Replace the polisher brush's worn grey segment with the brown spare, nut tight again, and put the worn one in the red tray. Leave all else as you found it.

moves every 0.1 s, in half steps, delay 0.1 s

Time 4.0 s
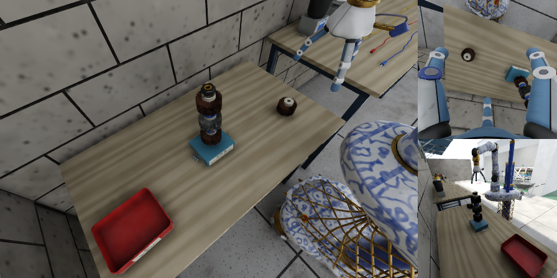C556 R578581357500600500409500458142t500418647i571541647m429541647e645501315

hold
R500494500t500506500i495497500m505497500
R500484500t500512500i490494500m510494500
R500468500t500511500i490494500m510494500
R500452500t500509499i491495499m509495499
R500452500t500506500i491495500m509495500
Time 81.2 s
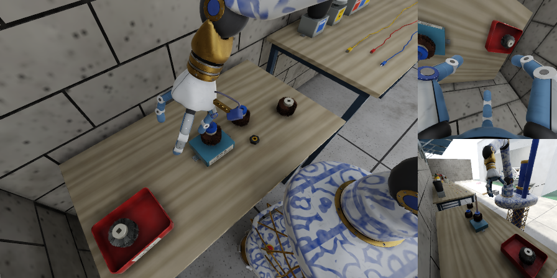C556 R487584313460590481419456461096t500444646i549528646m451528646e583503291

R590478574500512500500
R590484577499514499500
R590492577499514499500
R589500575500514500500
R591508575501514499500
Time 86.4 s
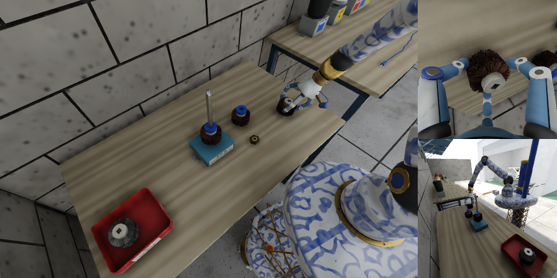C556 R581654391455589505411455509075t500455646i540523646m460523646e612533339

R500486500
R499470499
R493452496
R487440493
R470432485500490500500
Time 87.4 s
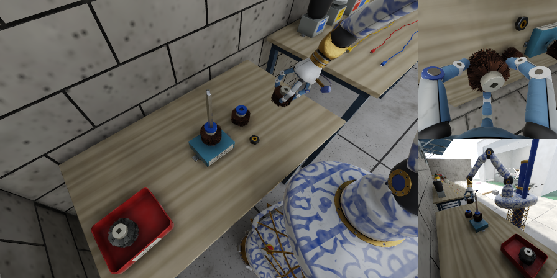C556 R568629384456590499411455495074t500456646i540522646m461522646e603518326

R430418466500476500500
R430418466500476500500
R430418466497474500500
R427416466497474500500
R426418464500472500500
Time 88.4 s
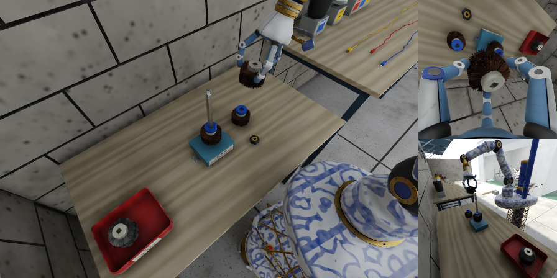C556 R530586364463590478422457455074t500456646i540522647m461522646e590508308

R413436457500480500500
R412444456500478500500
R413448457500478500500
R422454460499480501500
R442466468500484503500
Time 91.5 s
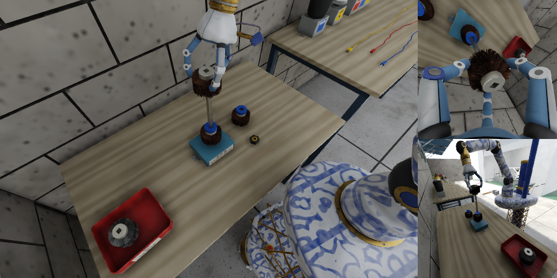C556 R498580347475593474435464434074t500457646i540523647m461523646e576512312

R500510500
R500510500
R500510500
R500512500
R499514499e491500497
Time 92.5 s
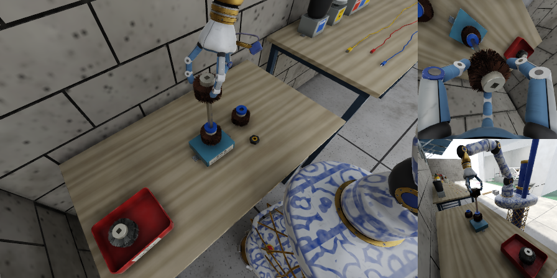C556 R498585348475593474434464434074t500457646i540523646m461523646e575513312

hold
R500510500497500503500t500509498i481492496m519494496
R500524500494500506500
R501538501492500509500
R501546501490500510500
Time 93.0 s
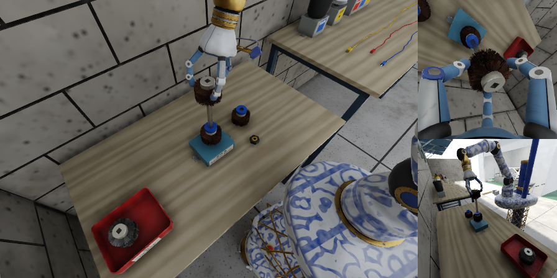C556 R498588348473592472435461434074t500457646i540523646m461523646e575513313

R501552501492500509500i480493495
R501556499494500506500
R501558499496500504500
R500560500
R500560497
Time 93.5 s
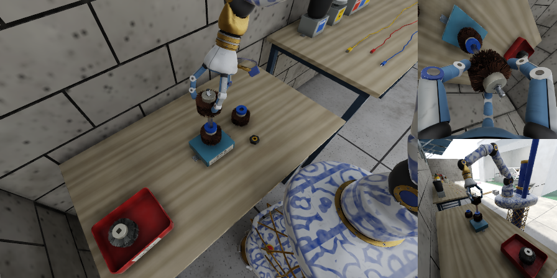C556 R499601348469589468437455436074t500458645i540525646m461525647e575516318

R500558497
R500552497
R499546499
R500538497
R500530497
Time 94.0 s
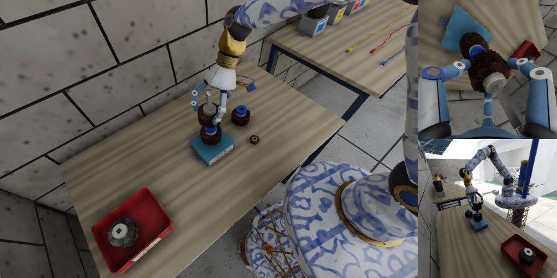C556 R499614348469589468437455436074t500458645i540525646m461525647e574520323

R500524497
R500520497t500506500i485493498m514494498
R500514497t500502500i495498500m505498500
Rt500499500i501500500m499500500
Rt500499500i501501500m499501500
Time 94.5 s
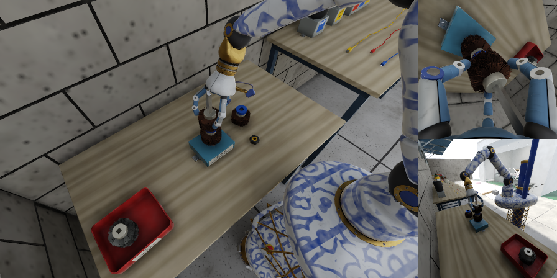C556 R499619348469589468437455436076t500457645i541526647m460526647e573521324

Rt500498500i501501500m499501500
Rt500498500i502501500m499501500
Rt500493501i505503500m495503500
R500500500t500489501i506503500m493503500
Rt500490501i504501500m495501500
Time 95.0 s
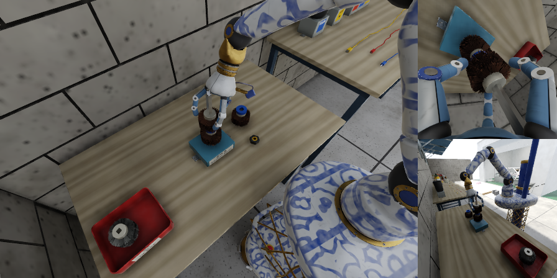C556 R499619348468589467438454437089t500449646i545528647m455528647e573522325

Rt500495501
Ri501499500
Rt500501500
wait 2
R500484500
R500466500
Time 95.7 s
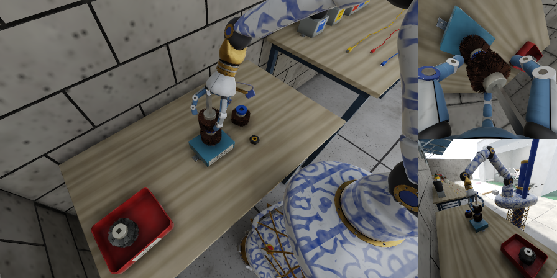C556 R499619348468589467438454437094t500445647i547527647m453528647e573522325

R500442500
R500422500
R500408500
R500404500
R499404501
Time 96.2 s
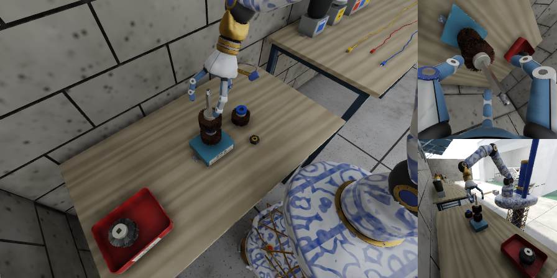C556 R499600348468589467438454437094t500445647i547527647m453528647e576517319

R499408501
R500412500
R503420503t500502500i498499500m501498500
R507448507501506499500t500508500i493496500m506496500
R514480517503518497500t500512500i490494500m509494500
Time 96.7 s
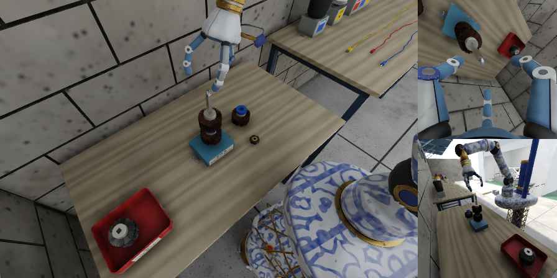C556 R499577349468589468436455437090t500447647i546527647m454526647e578512313

R530516529506534491500t500511500i490494500m510494500
R544542543508548489500t500511500i490494500m510494500
R554556553510558484500t500503499i496498499m504498499
R557564556510564481500t500508499i490494498m510495498
R556570554507568479500t500503500i498498500m503498500
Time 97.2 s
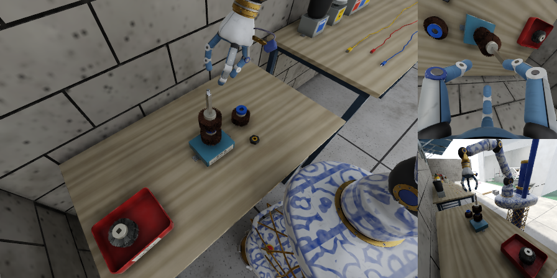C556 R511588361468594488411466469062t500461646i533519646m466520646e581509308

R554572553505570477500t500505500i495497499m506496499
R549576547503568477500t500499501i502501501m499500501
R543584545501568479500
R534596539498568479500i502501501
R530600532495568479500m499501500
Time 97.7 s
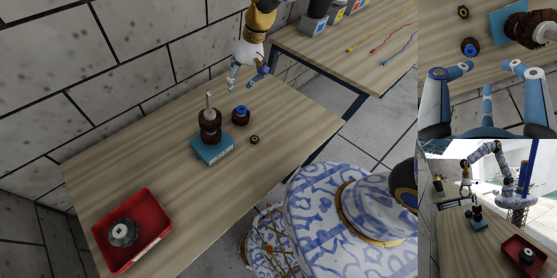C556 R522607373483599503404483523057t500463647i532518646m469518647e578511310

R524600527493564479500
R519594521491560483500
R513570515493546487500
R509544508497528492500
R504520504500514497500
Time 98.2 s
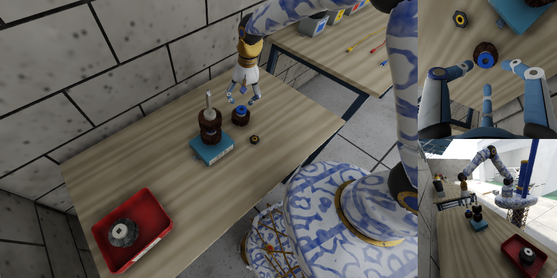C556 R528629379499600500426499567058t500463647i532518647m468518647e566521321

R501506501500504500500
hold
hold
R500514500
R500530500
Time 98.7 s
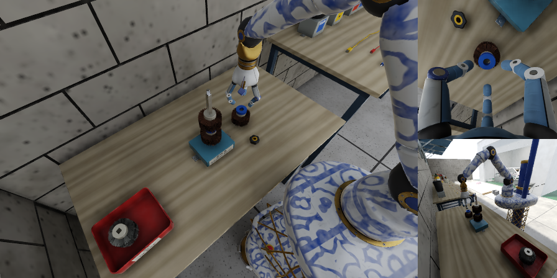C556 R528631379500600500429500570058t500463647i532518647m468518647e565523322

R500548500
R500558500
R500552500
R500536500
R501516499
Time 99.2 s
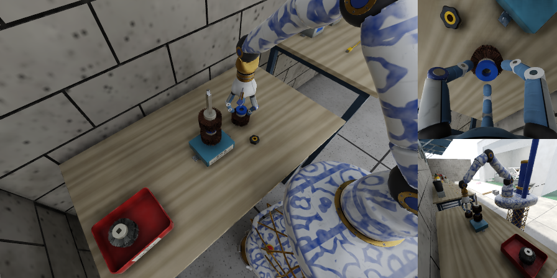C556 R528644379500600500429500570058t500463647i532518647m468518647e562529327

hold
hold
Rt500503500i497499500m502499500
Rt500509500i492496500m507496500
Rt500513500i489494500m510494500
Rt500512500i489494500m510494500
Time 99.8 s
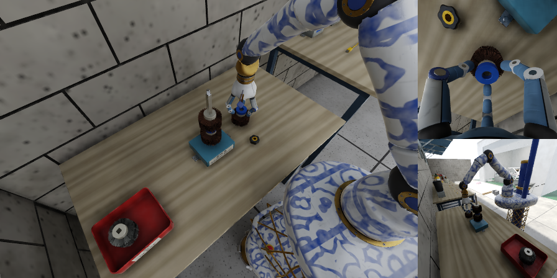C556 R528645379500600500429500570053t500466647i530517647m470517647e562529327

Rt500503499i496498499m504498499
Rt500505498i493496497m507496497
Rt500508496i489493495m511494495
hold
hold
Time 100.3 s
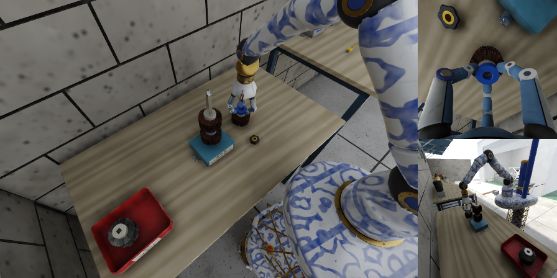C556 R528645379500600500428500570039t500473647i524514647m476514646e562529327

Rm510494496
Ri489494495
hold
hold
R500486500
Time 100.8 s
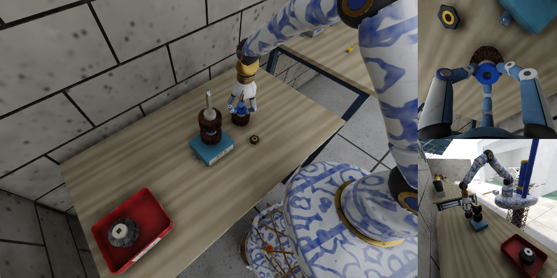C556 R528645379500600500428500570038t500474646i523513646m476514646e562529327

R500468500
R494448494500496500500
R489432489500492500500
R479414479500486500500
R471402472500482500500
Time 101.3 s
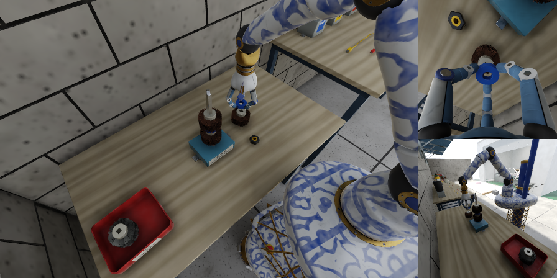C556 R526630377500600500425499566038t500474646i523513646m476514646e565522321

R467396465499482499500
R461396459499482499500
R457400455499480499500
R454404453500476500500
R451408450500476500500
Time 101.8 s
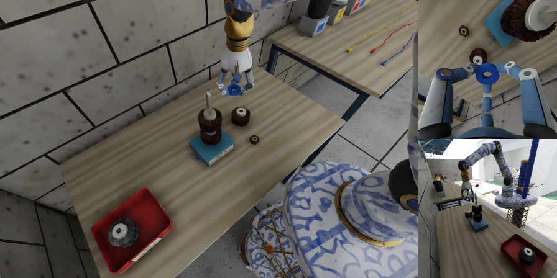C556 R516604366500600501414500551038t500474646i523513646m476514646e568514309

R450408448497476500500
R448408450497478500500
R447410448500478500500
R451416450500480500500
R454422453500482500500
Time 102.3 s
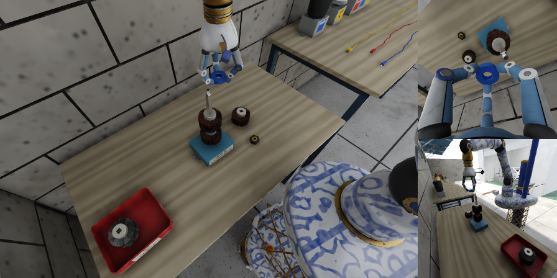C556 R504582353500600501406500534038t500474646i523513646m476514646e568511303

R466442466499486499500
R479464479499490499500
R491484492
R497494497
hold
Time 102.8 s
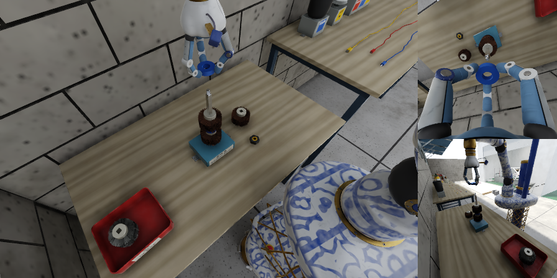C556 R498571346501600500403500525038t500474646i523513646m476514646e565512301

hold
hold
R501514499
R501530499
R500548500
R501562501
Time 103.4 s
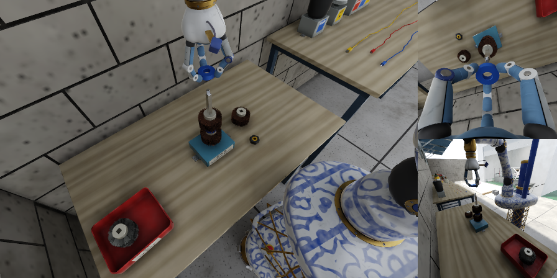C556 R498575346501600500403501525038t500474646i523513646m476514646e565511301

R503562500
R501550499
R501540499
R500534500
R501530501
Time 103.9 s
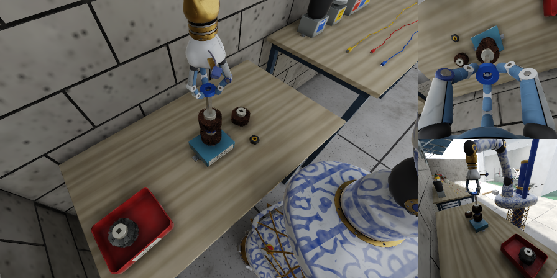C556 R498589346501600500403501525038t500474646i523513646m476514646e564512302

R501532501
R500538500
R500548500
R500556500
R501556499i490495496m510493496e486508503
